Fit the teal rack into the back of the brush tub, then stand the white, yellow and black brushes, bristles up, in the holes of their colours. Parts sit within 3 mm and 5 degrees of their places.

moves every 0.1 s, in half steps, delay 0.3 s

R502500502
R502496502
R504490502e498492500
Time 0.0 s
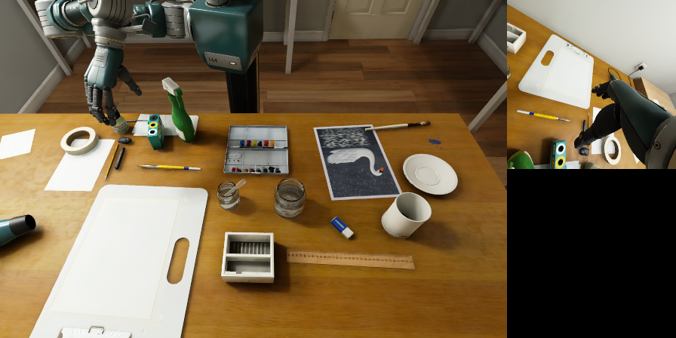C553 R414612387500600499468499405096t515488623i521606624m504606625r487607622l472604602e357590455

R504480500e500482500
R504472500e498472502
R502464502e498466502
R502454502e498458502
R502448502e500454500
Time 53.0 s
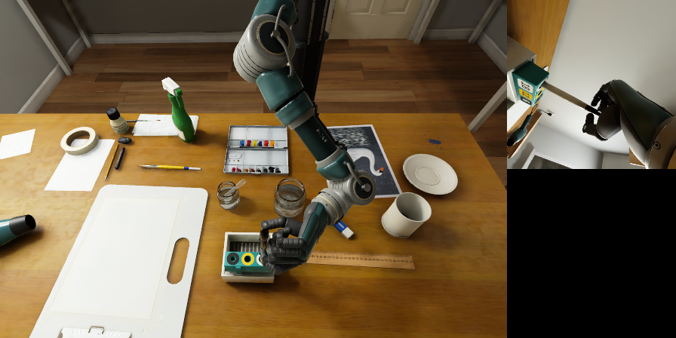C553 R498624300400505499501499400005t517532606i518561608m506543574r490540566l478539560e503572376

Rt500501500i500499499
Rt500501499i500498498m500500499r500500499l501500499
Rt501503498i501496497m500500497r500500497l501500497
hold
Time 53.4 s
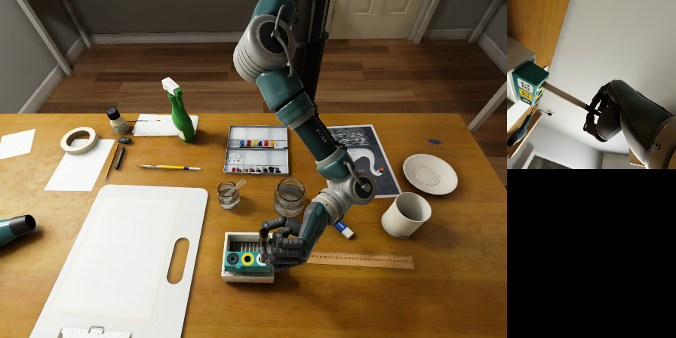C553 R498624300400505499501499400001t517533607i518556609m506543574r490540566l478539560e503572376

Rt501504498i501495498m500500497r500500497l501500497
Rt500504498m500500497r500500497l501500497
Rm500500497
Rm500500497r500500497l500501498
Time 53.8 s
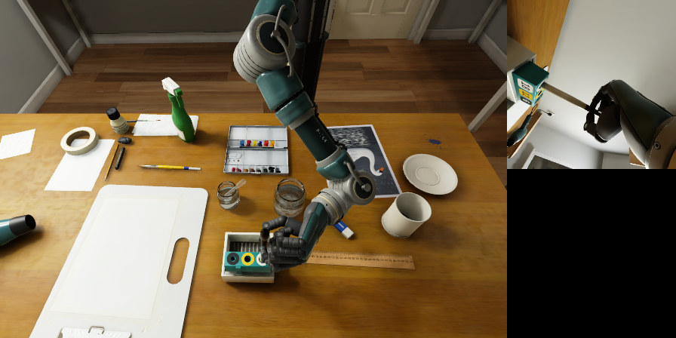C553 R498624300400505499501499400001t518534606i519556608m506543571r490540562l479539556e503572376

R500498504498500500500
R500496506m500500497r500501498l500501499
R500496506498500500500
R498494506496500498500m500501498r500501499l500501499
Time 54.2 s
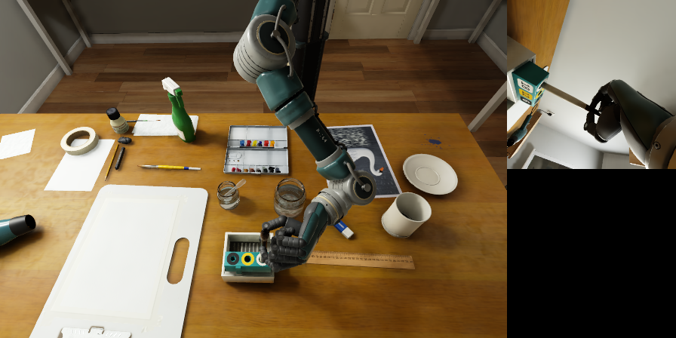C553 R498624300400505499501499400000t518534606i519556608m506543567r490540560l479540554e503572376

R496494508496500498500
R496494508496500498500
R498496508496500498500r500501499
R498496506496500498500
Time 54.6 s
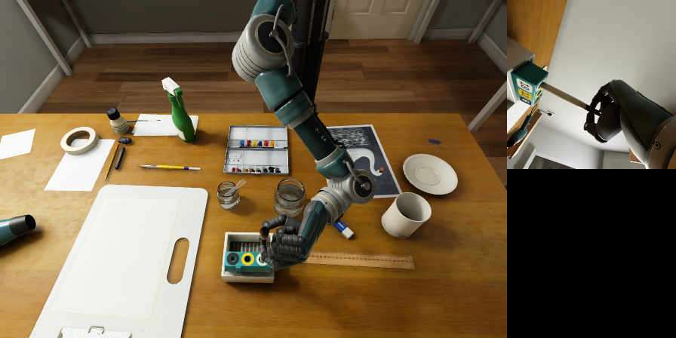C553 R497624301400506499501496400001t518534606i519556608m506544565r490541558l478541553e501571377

R498498506496500498500
R500500504
R502502504
R502502502
